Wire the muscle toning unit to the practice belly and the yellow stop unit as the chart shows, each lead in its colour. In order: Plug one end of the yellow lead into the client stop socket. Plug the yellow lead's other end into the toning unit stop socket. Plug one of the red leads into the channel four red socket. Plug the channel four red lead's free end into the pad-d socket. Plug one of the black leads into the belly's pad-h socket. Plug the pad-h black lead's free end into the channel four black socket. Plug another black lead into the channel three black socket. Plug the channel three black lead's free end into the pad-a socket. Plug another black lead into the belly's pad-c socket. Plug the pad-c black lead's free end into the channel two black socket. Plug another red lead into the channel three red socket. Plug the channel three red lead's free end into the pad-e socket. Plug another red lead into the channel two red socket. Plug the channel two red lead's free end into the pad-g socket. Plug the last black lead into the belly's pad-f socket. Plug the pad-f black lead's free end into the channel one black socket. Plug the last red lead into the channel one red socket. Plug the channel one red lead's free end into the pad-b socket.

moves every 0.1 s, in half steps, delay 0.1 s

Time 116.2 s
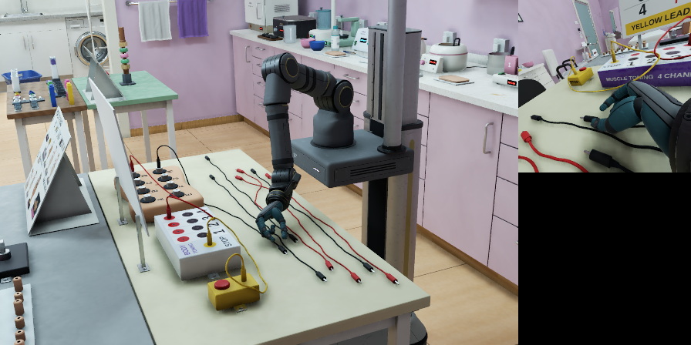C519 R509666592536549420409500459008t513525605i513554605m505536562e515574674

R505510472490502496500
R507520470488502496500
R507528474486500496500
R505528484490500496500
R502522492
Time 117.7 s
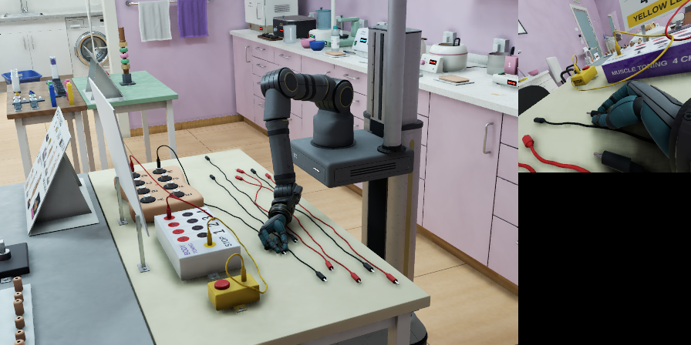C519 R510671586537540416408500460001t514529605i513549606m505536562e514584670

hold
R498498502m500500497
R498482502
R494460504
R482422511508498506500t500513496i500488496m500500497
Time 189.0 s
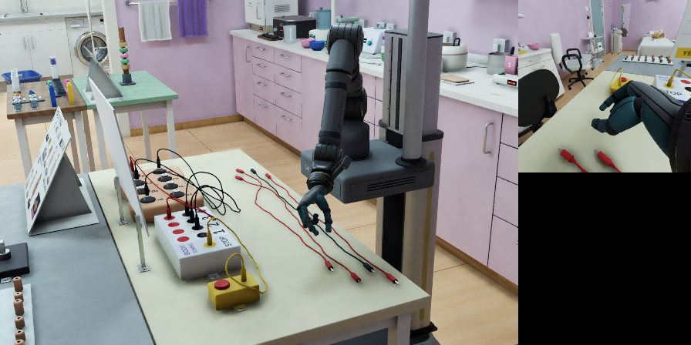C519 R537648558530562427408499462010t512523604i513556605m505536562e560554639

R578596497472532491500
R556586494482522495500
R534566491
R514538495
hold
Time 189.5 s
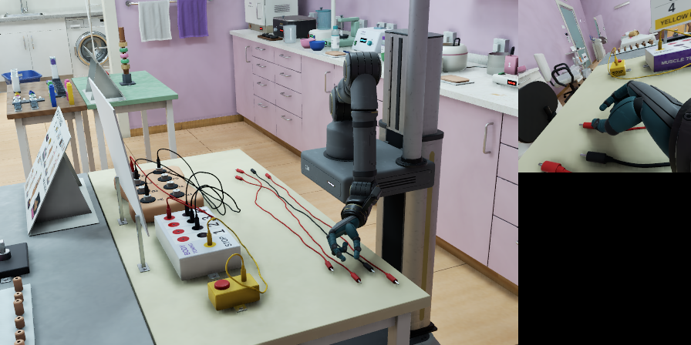C519 R550664556519548414402500479010t512523604i513556605m505536562e566570627

hold
hold
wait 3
R500498496
R500500490498500500500
R503504478494500498500
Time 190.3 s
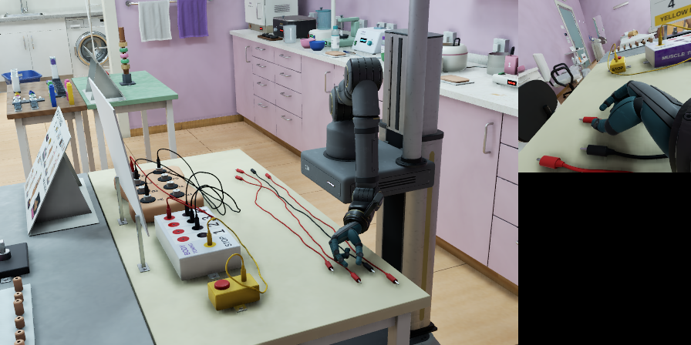C519 R550665555519548414402500479010t512523604i513556605m505536562e566571626

R505510470490500498500
R505520468488500498500
R503528472488500498500
R503528482490498498500
R500522492
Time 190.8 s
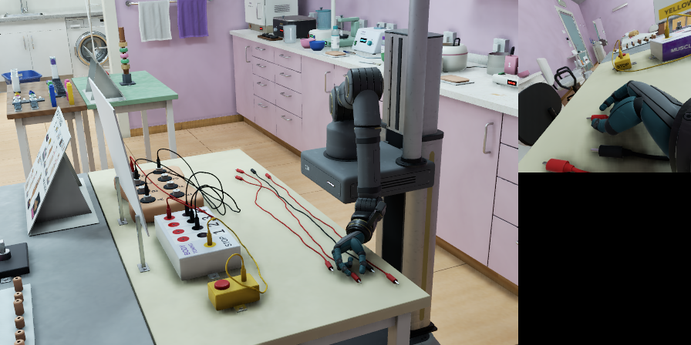C519 R551670549519542411402500479010t512523604i513556605m505536562e566578623

hold
R498504502
hold
Rt500502500i500497499
Rt500506499i501493498m500500498
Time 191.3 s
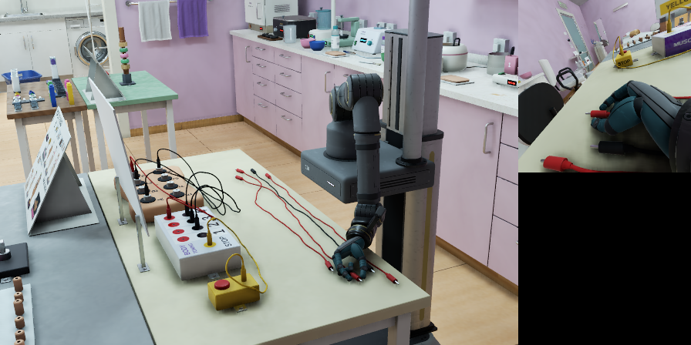C519 R552671549520540411403500478010t513523604i513555605m505536562e566580622

Rt500508498i501491497m500500497
Ri501493498
Rt499496501i499506502m500500502
Rt498494501i498508502
Rt498494502i499508502m499500503
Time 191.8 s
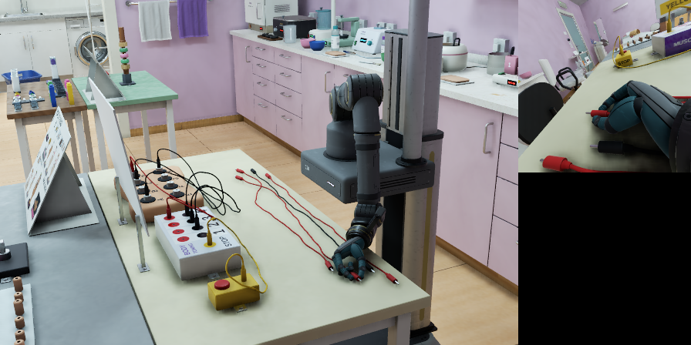C519 R552671549520541411403500478006t514525604i513553605m506536561e566580622

Rt498495501i499506501m499501503
hold
hold
hold
Ri499501500
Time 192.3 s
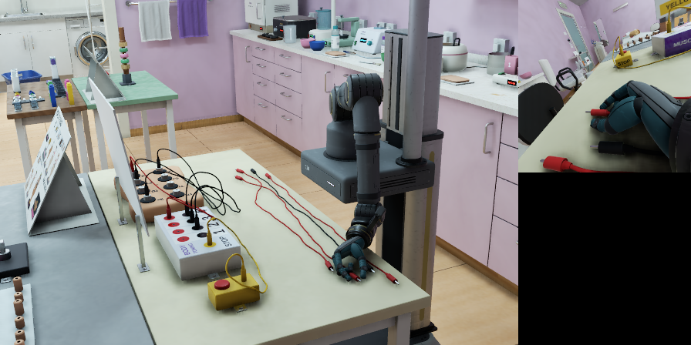C519 R552671549520540411402500478012t513522605i513557606m505537564e566580622

Rt498500500i499500500
Rt499505500i500494500m500500499
hold
Rt500506500i501493500
Rt499506500i500492500
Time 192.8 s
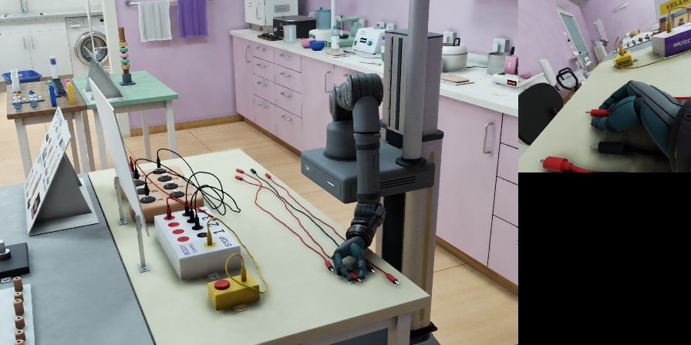C519 R552671549520540411402500478007t513526605i513553606m505537563e566580622

Rt499505500i500493500
Ri500494499
Rt500507498i502490497m500500499
Rt500513496i502485495m501500497
Rt500516494i503482493
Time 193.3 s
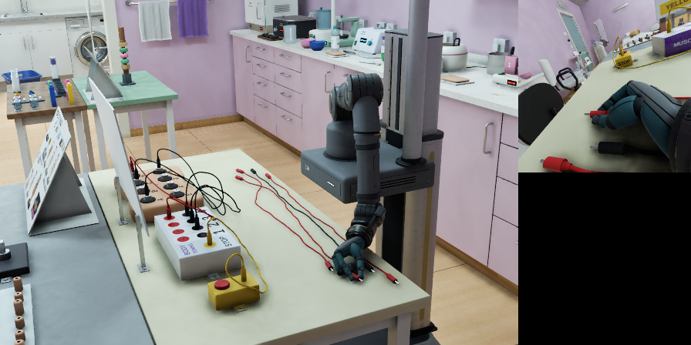C519 R552671549520540411402500478001t514529605i513548606m505537561e566580622

Rm500500497
Ri503483494m500500497
hold
R498490504
R496472508m500500497
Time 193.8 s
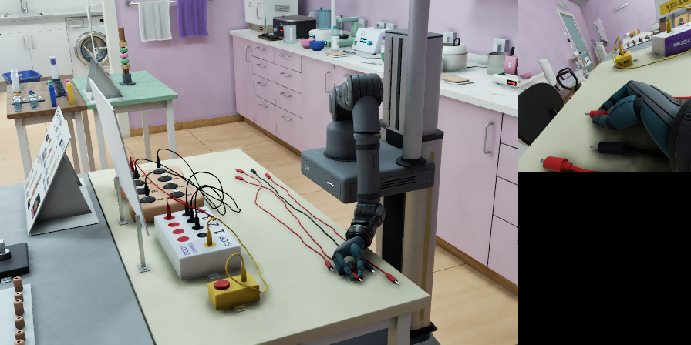C519 R552671549520541411403500478001t513529605i513548607m505537557e566580622

R487444522506498498500t501515495i503484494
R477420541516494497500t500511497i502488496
R462410557528488495500t500508498i501490497m500501498
R456410566540482493500t500510497i501489496m500500499
R449420570546478492500t501512497i502488496
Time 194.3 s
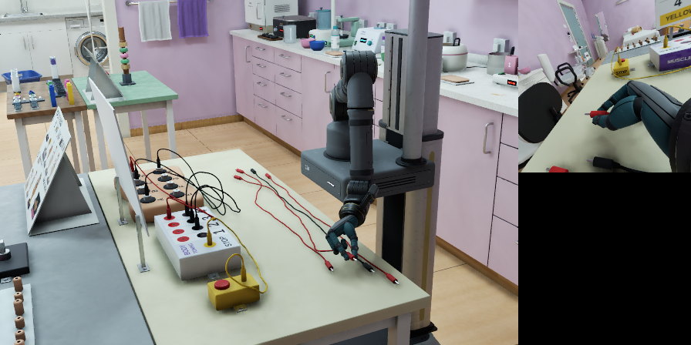C519 R547657557526551418404505473002t513528605i513548607m505538554e562561633

R447430570548478494500t501513496i502486495
R447438570548478496500t501514496i502485495m500500499
R446444568550478498500t501515495i503484494
R441446570550478500500t501516495i503483494m500501499
R437448570550480504500
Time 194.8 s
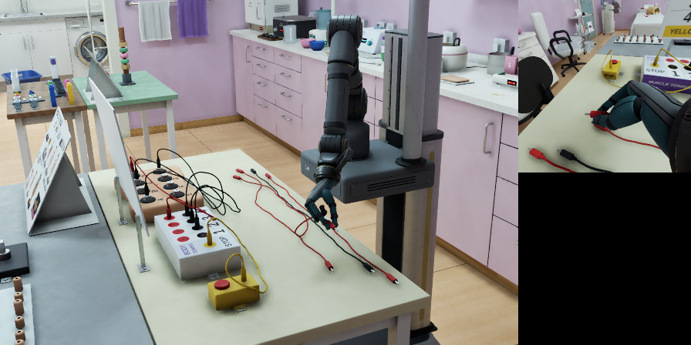C519 R537645571538574444409519463001t512529605i514547606m505538553e557544654

R431448572552482508500
R427448573554486510500
R419450575560488514500
R411450577563492518500
R397450578567498524500
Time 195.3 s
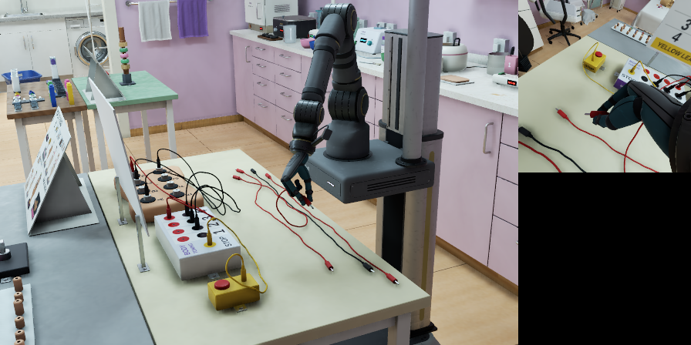C519 R522635587536591480411527463001t512529605i513547607m505538553e555540666

R383450580569504530500
R365454577571508537500
R353460571569512540500
R342466556565512542500
R334472542557510540500
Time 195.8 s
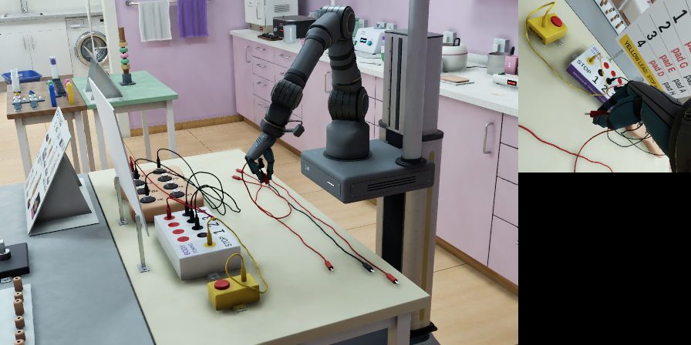C519 R495627603513596524404519479001t512529605i513547607m505538553e552542660

R327480524549504536500
R326488508539498529500e427570427
R328498490529492525500
R335506474517492525500
R355514465509492520500
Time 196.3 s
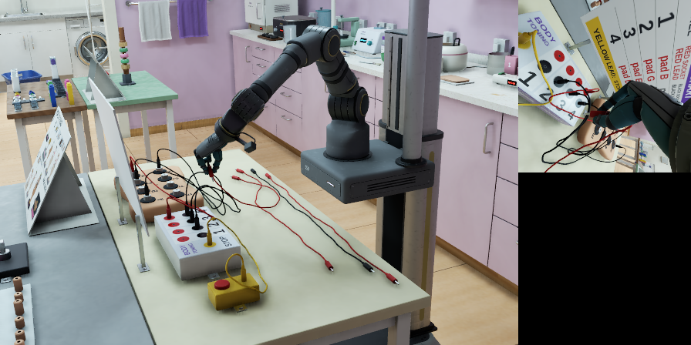C519 R460624605494587549402504481001t512529605i513547607m505538553e538556645

R379522460501494516500
R413536465
R445550476
R470572487
R488590494t502515495i503485494
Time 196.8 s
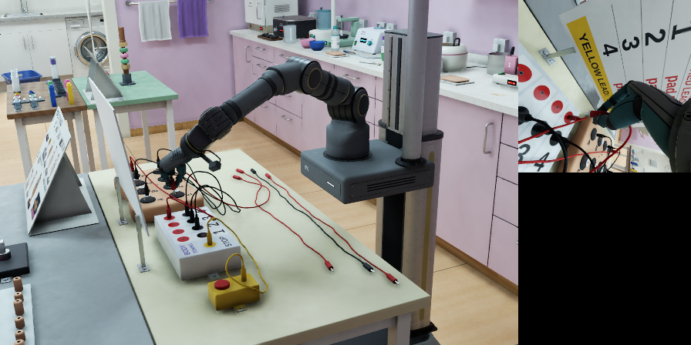C519 R443632599488586549402498479001t512529605i513547607m505538553e527573638

R496588498t502511496i502488496
R498572500t501509497i500491497
R500544502i500491497m500499501
R500522502m500499502
R500508502
